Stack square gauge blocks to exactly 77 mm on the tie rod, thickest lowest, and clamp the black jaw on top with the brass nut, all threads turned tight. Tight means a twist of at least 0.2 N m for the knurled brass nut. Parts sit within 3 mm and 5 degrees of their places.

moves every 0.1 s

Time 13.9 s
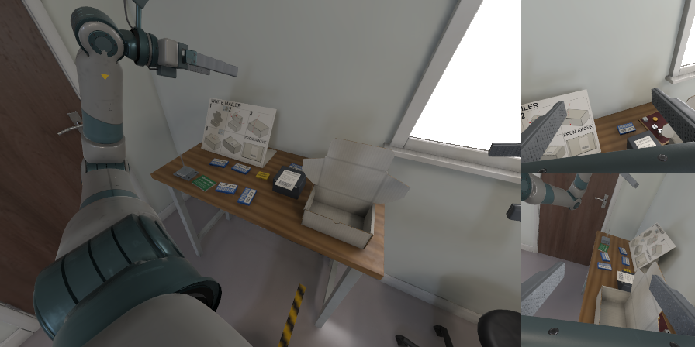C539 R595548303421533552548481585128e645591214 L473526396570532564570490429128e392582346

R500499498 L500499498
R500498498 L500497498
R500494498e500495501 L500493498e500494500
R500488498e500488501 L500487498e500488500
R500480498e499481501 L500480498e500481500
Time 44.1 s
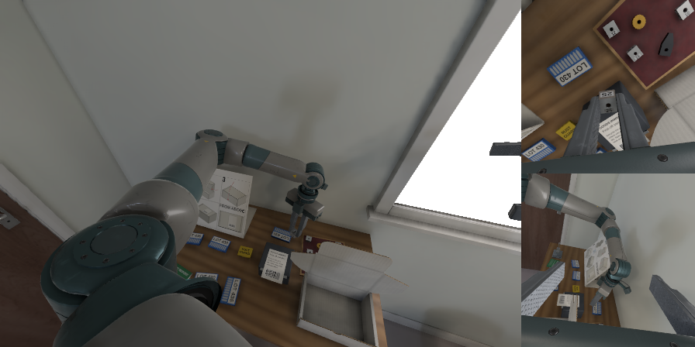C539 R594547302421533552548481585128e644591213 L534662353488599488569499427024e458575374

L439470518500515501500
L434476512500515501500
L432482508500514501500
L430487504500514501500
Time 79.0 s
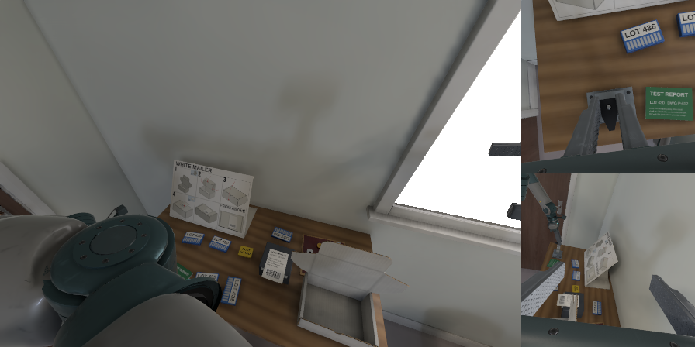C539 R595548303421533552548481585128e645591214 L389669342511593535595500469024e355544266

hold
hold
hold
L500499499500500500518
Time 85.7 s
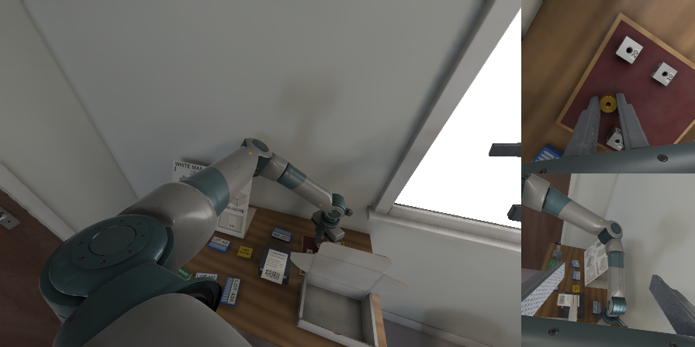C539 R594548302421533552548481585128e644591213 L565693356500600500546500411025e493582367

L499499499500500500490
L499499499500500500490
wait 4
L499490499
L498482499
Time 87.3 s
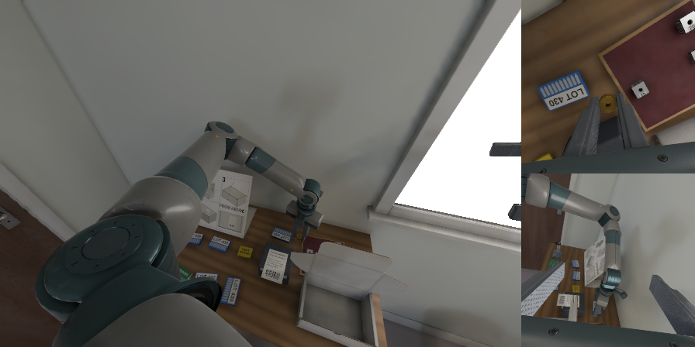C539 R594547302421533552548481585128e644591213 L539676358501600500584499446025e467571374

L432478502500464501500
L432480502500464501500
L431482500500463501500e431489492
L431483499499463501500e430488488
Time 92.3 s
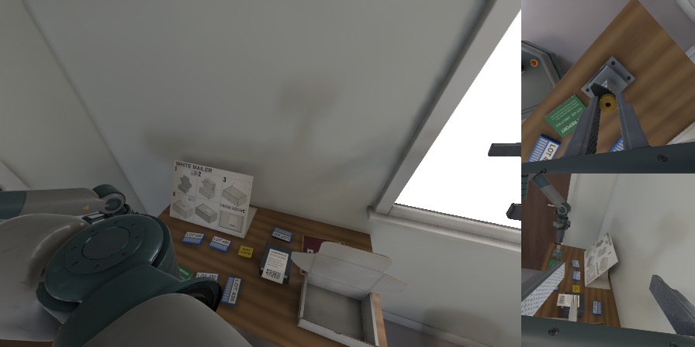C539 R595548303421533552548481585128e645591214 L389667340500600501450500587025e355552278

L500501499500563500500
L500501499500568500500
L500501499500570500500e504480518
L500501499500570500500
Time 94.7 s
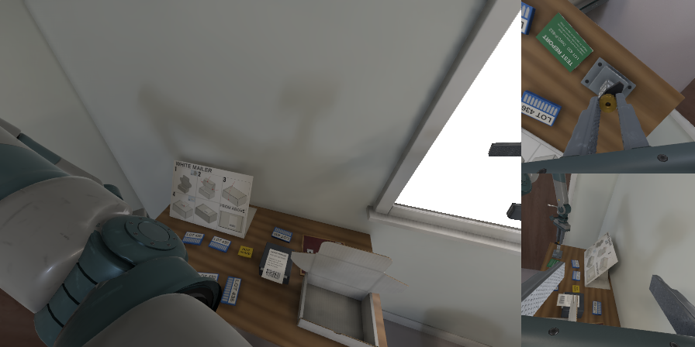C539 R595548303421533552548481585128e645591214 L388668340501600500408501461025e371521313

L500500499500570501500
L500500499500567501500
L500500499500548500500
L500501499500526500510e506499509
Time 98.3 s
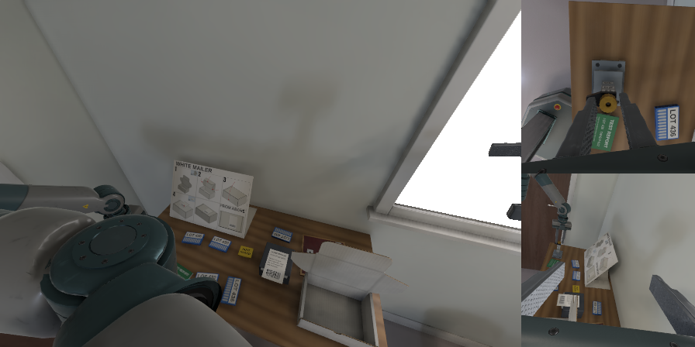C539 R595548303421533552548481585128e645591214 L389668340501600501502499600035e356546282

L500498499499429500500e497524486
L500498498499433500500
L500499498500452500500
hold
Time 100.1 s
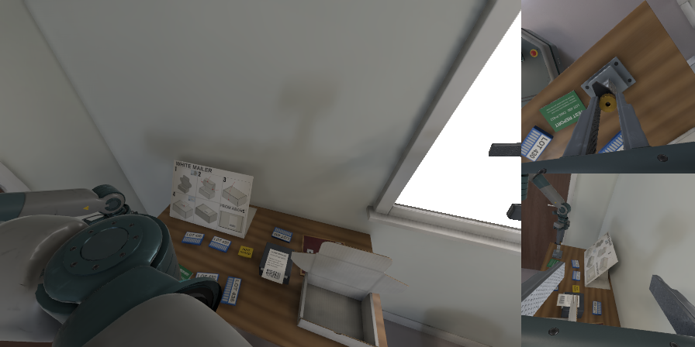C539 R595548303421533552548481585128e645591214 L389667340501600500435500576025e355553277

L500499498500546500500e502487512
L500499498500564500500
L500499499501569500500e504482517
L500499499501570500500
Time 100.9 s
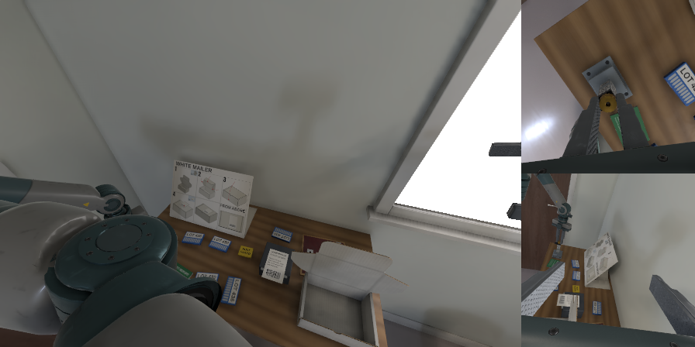C539 R595548303421533552548481585128e645591214 L389667340500600500573499568025e357541287

L500499499500570500500
L500499499500570500500e506485516
L500499499500571500500
L500499499501571500500
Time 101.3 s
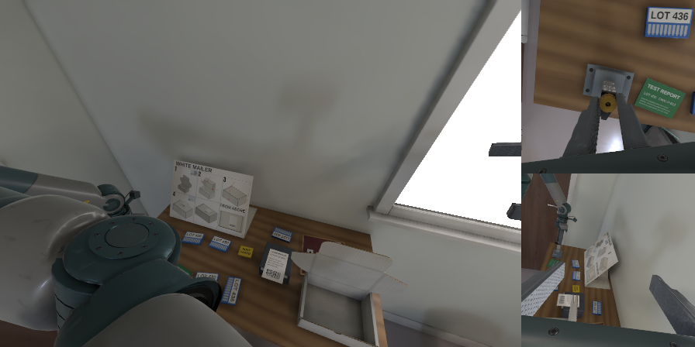C539 R595548303421533552548481585128e645591214 L389667340500600500600500493025e359536292

L500499499501571500500e508485518
L500499499501570500500
L500499499500570500500e508487517
L500499499500570500500
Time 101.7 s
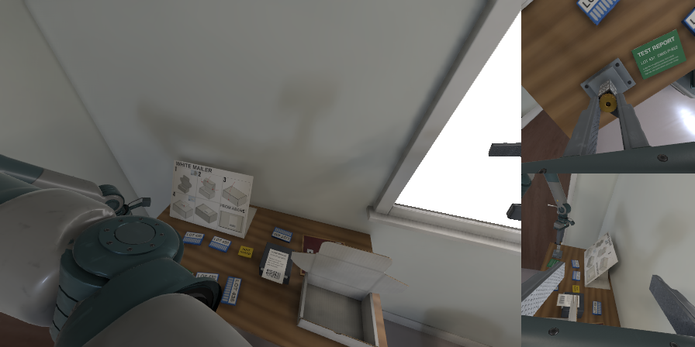C539 R595548303421533552548481585128e645591214 L389668340501600500563500423025e362531298

L500499499500571500500
L500499499500571500500
L500499499500570500500e510489519
L500499499501570500500
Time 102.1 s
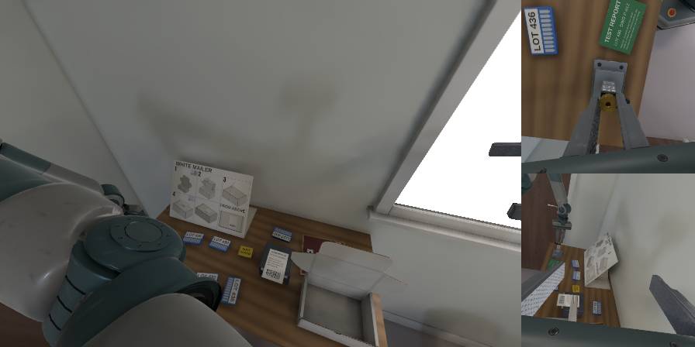C539 R595548303421533552549481585128e645591214 L389668340501600500486500401025e365526305

L500499499501570500500
L500499499501571500500
L500499499500571500500e514490522
L500499498500570500500
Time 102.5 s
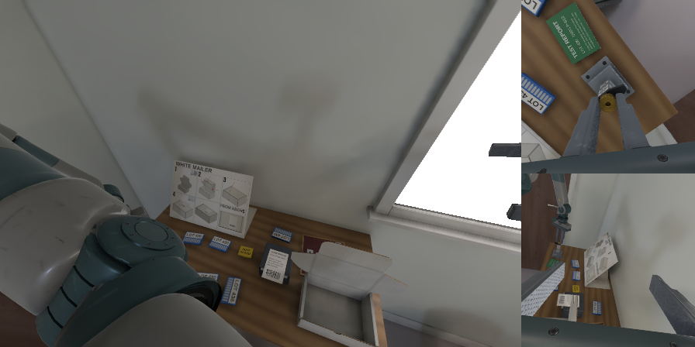C539 R595548303421533552549481585128e645591214 L389668340501600500418501443025e369522311

L500499498500570500500
L500499498501570500500
L500499498501567500500
L500499498500548500500
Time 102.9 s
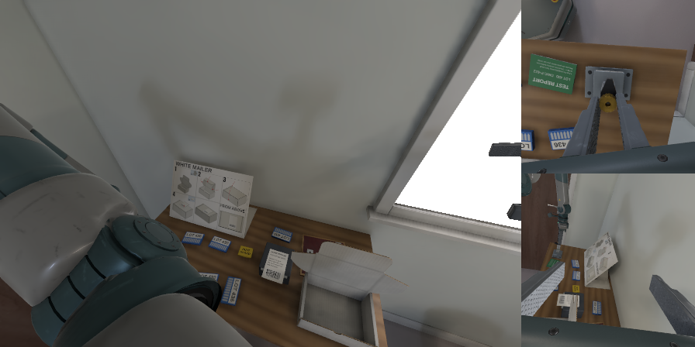C539 R595548303421533552548481585128e645591214 L389668340501600501402501519025e374519318

L500499498500526501510
hold
hold
hold
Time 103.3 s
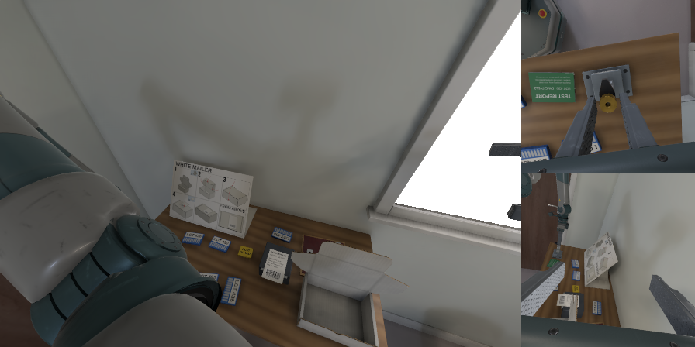C539 R595548303421533552548481585128e645591214 L389668340500600500405500532035e376518321

L500499499500496500500
L500499499500477500500
L500499499500455500500
L500499498500438500500e482510476
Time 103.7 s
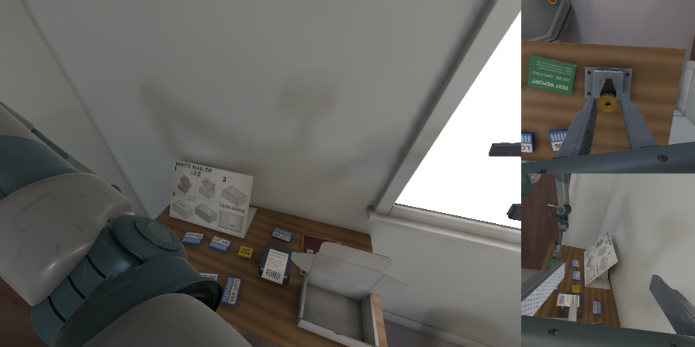C539 R595548303421533552548481585128e645591214 L388668340500600500401500512035e375519319

L500499498500431499500
L500499498500430499500
L500499498500429500500e485512478
L501499499500430500500
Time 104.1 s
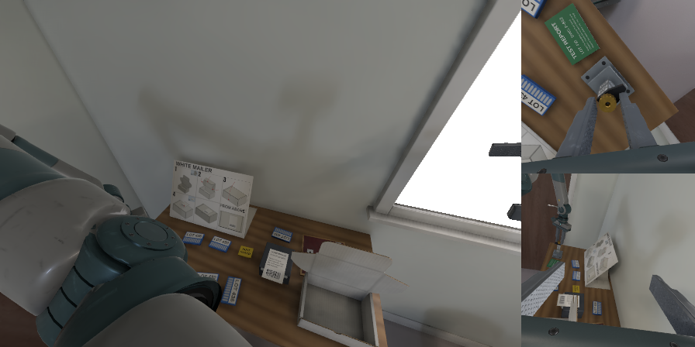C539 R595548303421533552548481585128e645591214 L389668340500600500430500429035e369522311

L501499499500429500500
L500499499500430500500
L499499498500429500500e489513482
L500499498500430500500
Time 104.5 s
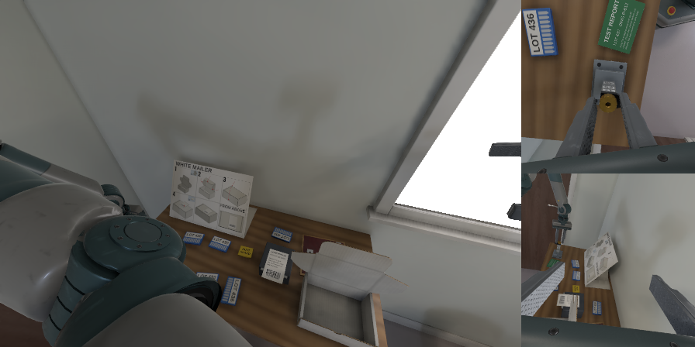C539 R595548303421533552548481585128e645591214 L389668340500600500505500400035e365526304

L500499499500430500500e489514481
L500499499500430500500
L500499499500429500500e490516481
L500499498500429500500
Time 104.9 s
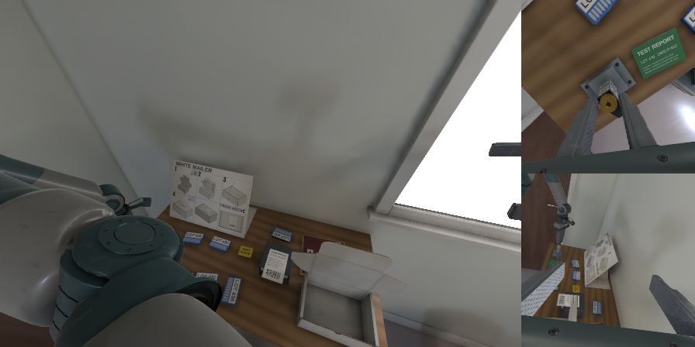C539 R595548303421533552548481585128e645591214 L389668340500600500576500435035e362531298

L500499498500429500500
L500499499500430500500e492516483
L501499499500430500500
L501499499500430500500e492518482
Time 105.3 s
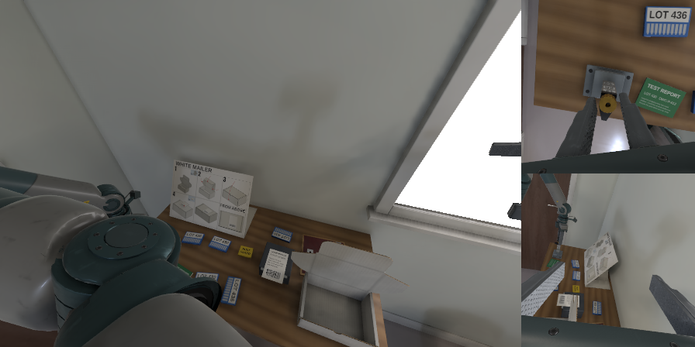C539 R595547303421533552548481585128e645591214 L389667340500600500599500512035e359536292

L500499498500430500500
L500499499500429500500e493518482
L500499499500429500500
L500499499500429500500e495518485
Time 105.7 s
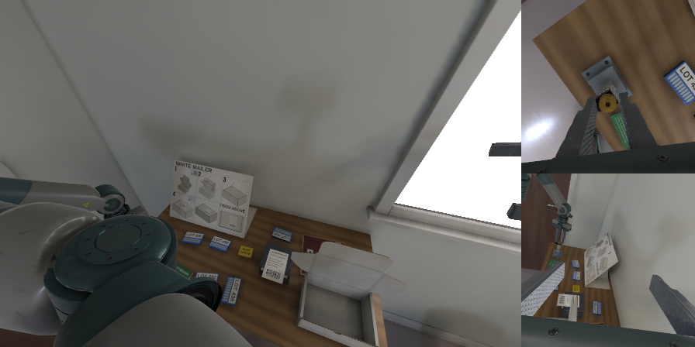C539 R595548303421533552548481585128e645591214 L389667340501600500558499581035e357542286

L500499498500430500500e496519486
L500499498500430500500
L500499499500430500500e496522484
L500499499500430500500
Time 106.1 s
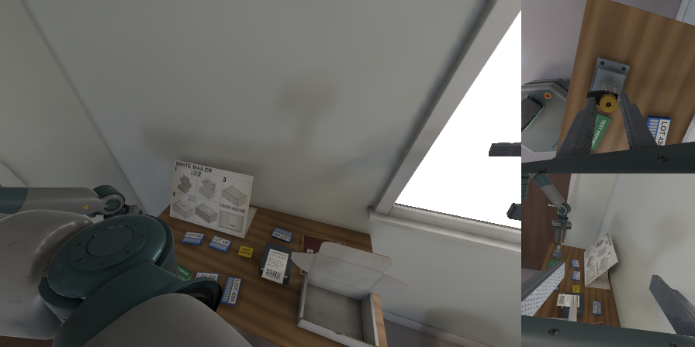C539 R595548303421533552548481585128e645591214 L389668340501600501491499600035e355548280

L500499499499433500500
L500499499499452500500e498515491
hold
L500499499500492500500
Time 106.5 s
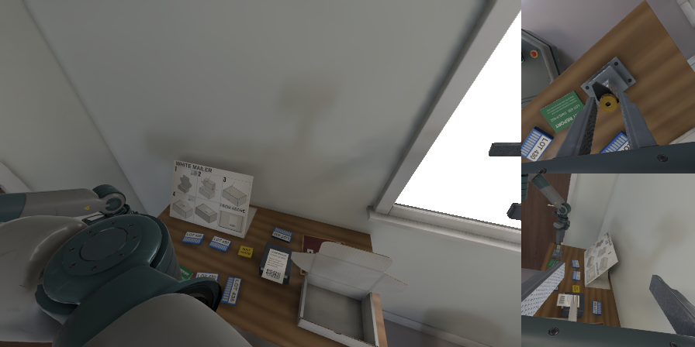C539 R595548303421533552548481585128e645591214 L389668340501600500434500575035e355554277

hold
hold
L500499498500500500484
hold
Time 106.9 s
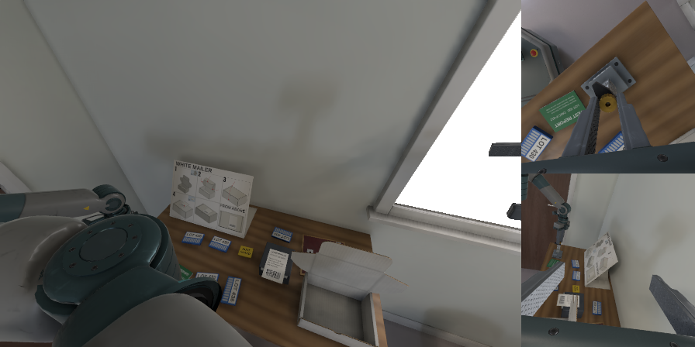C539 R595548303421533552548481585128e645591214 L389668340501600500434500575025e355554277

hold
hold
hold
L500499499500500500493
L500499499500500500504
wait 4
L500499498500523500500
L500499498501546500500
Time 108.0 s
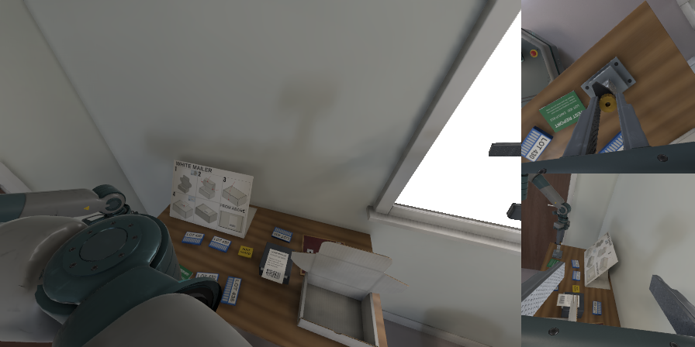C539 R595548303421533552548481585128e645591214 L389668340500600500437500578025e355554277

L500499498500564500500e502481514
L500499498500569500500
L500499499500570500500
L500499499501570500500e505481518
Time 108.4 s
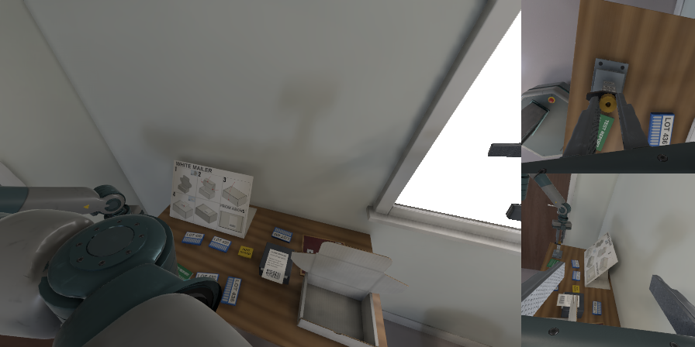C539 R595548303421533552548481585128e645591214 L389668340501600500509500600025e356547282

L500499499501570500500
L500499499501571500500e505483516
L500499499501571500500
L500499499501571500500
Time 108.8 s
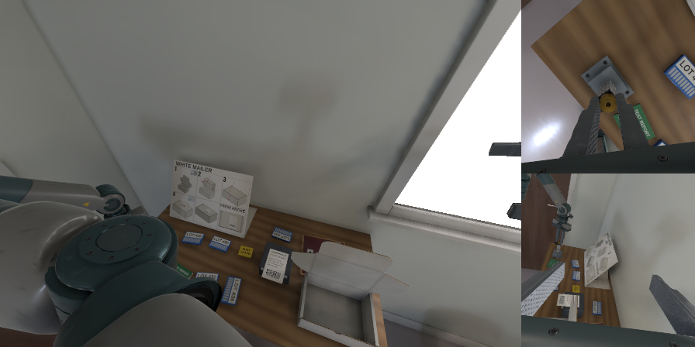C539 R595548303421533552548481585128e645591214 L389668340501600500579499561025e357541288

L500499499501570500500e507484518
L500499499500570500500
L500499499500570500500e507487517
L500499499500571500500
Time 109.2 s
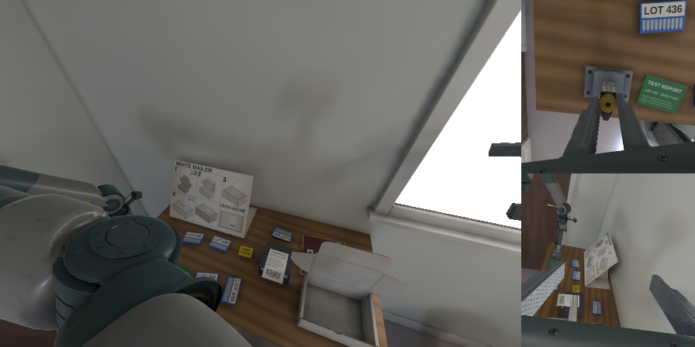C539 R595548303421533552549481585128e645591214 L389668340501600500599499484025e360535294

L500499499501571500500
L500499499501571500500e508486517
L500499499501570500500
L500499499500570500500
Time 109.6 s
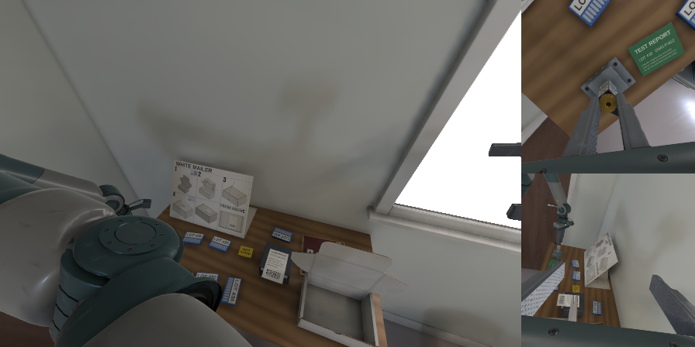C539 R595548303421533552548481585128e645591214 L389668340501600500555500417025e362530299

L500499499500570500500e510488519
L500499499501571501500
L500499499501571500500
L500499499501571500500e512489520
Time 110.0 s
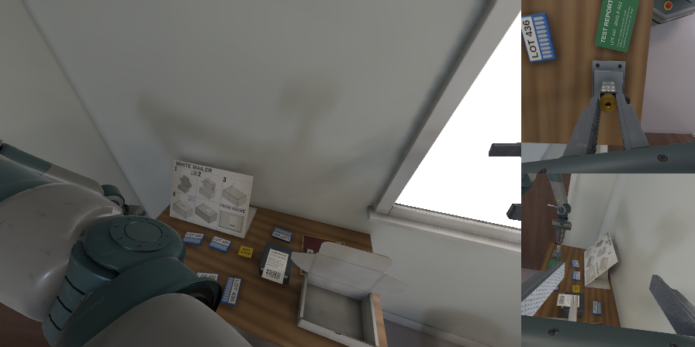C539 R595548303421533552549481585128e645591214 L389668340500600500476500403025e366526306

L500499499500570500500
L500499499500570500500
L500499499500570500500
L500499499501571500500
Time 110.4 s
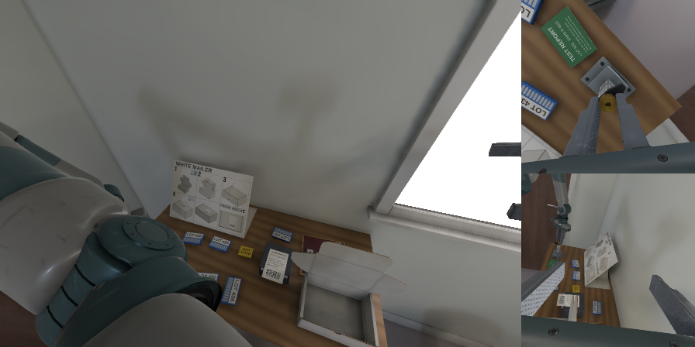C539 R595548303421533552549481585128e645591214 L389668340501600500413501451025e371522313

L500499499501571500500e515491521
L500499499501567500500
L500499498500547501500
L500499498500525501510
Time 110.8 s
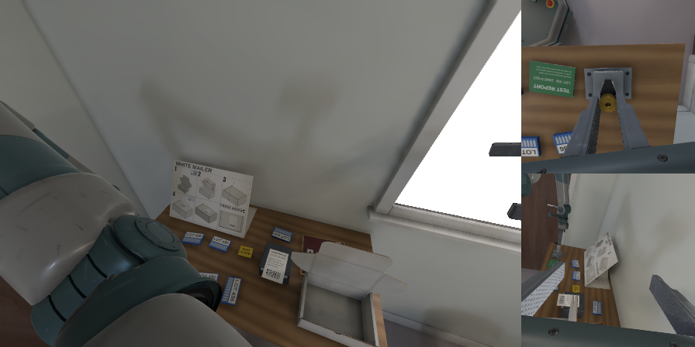C539 R595547303421533552549481585128e645591214 L389668340501600500402501519025e376518320

hold
hold
hold
L500499499500496500500
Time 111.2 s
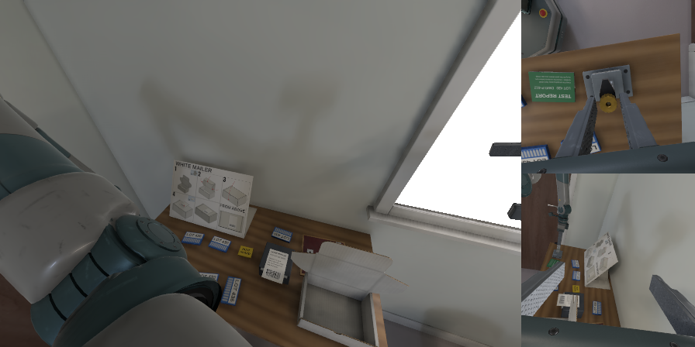C539 R595547303421533552548481585128e645591214 L389668340500600500405500532035e376518320

L500499499500477500500
L500499499500455500500
L500499498500438500500e483509477
L500499498501432500500
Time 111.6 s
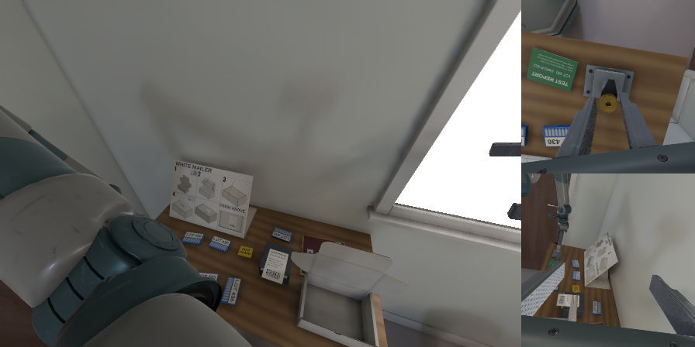C539 R595548303421533552548481585128e645591214 L389668340500600500400500492035e373520316

L500499498500430500500
L500499498500430500500
L500499499500429499500e486512479
L500499499500430500500
